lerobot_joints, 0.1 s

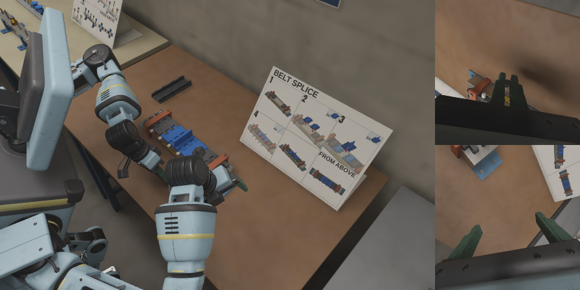R joints 118 58 -62 118 -106 100 -26, 532 -294 1040, 49 -4 -87, 86 -16 49, 100. L joints 134 12 -95 117 -107 69 -51, 429 -81 940, 36 -33 -87, -23 88 -42, 9. Torso joints 356. Base. Camera 292 -673 1789, 32 56 -76, 87 -49 0
{"right_j1.pos": 118.3, "right_j2.pos": 57.6, "right_j3.pos": -61.7, "right_j4.pos": 117.6, "right_j5.pos": -105.6, "right_j6.pos": 99.8, "right_j7.pos": -26.0, "right_grip.pos": 91, "left_j1.pos": 134.0, "left_j2.pos": 11.8, "left_j3.pos": -95.4, "left_j4.pos": 116.6, "left_j5.pos": -106.5, "left_j6.pos": 69.0, "left_j7.pos": -51.4, "left_grip.pos": 9, "t1.pos": 355.6, "forward.pos": 0.0, "left.pos": 0.0, "turn_left.pos": 0.0}

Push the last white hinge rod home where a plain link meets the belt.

{"right_j1.pos": 118.3, "right_j2.pos": 57.6, "right_j3.pos": -61.7, "right_j4.pos": 117.6, "right_j5.pos": -105.6, "right_j6.pos": 99.8, "right_j7.pos": -26.0, "right_grip.pos": 91, "left_j1.pos": 133.8, "left_j2.pos": 12.0, "left_j3.pos": -95.7, "left_j4.pos": 116.6, "left_j5.pos": -106.8, "left_j6.pos": 68.9, "left_j7.pos": -51.4, "left_grip.pos": 0, "t1.pos": 355.6, "forward.pos": -0.1, "left.pos": -0.1, "turn_left.pos": 0.0}
